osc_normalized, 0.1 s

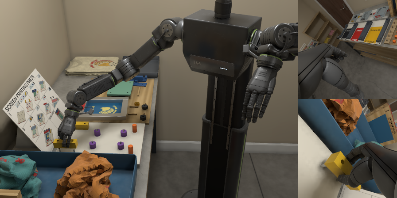R 515 -483 87, 13 -24 -96, 87 48 -1, 24, tips 13 21 104, 20 57 105, 5 58 105, -8 35 48, -18 34 43. L 501 285 492, 0 0 -100, -100 0 0, 81, tips 13 10 103, 18 -89 104, 3 -90 105, -11 -90 102, -24 -88 86. Base. Camera 1305 494 962, -72 -49 -48, -55 83 -2

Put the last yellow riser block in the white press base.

[0.002, -0.001, -0.043, 0.000, 0.000, 0.000, 0.76, 0.000, 0.000, 0.000, 0.000, 0.000, 0.000, 0.000, 0.000, 0.000, 0.000, 0.000, 0.000, 0.000, 0.000, 0.000, 0.000, 0.000, 0.000, 0.000, 0.000, 0.000, -1.00, 0.000, 0.000, 0.000, 0.000, 0.000, 0.000, 0.000, 0.000, 0.000, 0.000, 0.000, 0.000, 0.000, 0.000, 0.000, 0.000, 0.000, 0.000]
